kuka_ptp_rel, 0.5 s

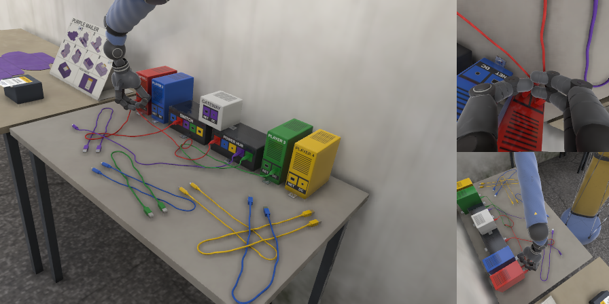R joints 71 45 -99 73 -57 -26 42, 889 -485 44, 25 -23 -94, 29 95 -16, 0, tips 0 -11 158, 15 5 160, -15 8 161. Torso joints 918. Base. Camera -518 -732 673, 86 -9 -50, -4 -99 11

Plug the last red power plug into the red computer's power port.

PTP_REL {A1 -0.05, A2 -0.64, A3 0.07, A4 -2.57, A5 0.64, A6 0.94, A7 -1.59}
SET_thumb({thumb_x 0.0, thumb_y 2.0, thumb_z -1.2})
SET_index({index_x 0.0, index_y -1.3, index_z 0.1})
SET_middle({middle_x 0.0, middle_y -1.6, middle_z -0.7})
SET_base({forward -0.3, left 0.2, turn_left 0.00})
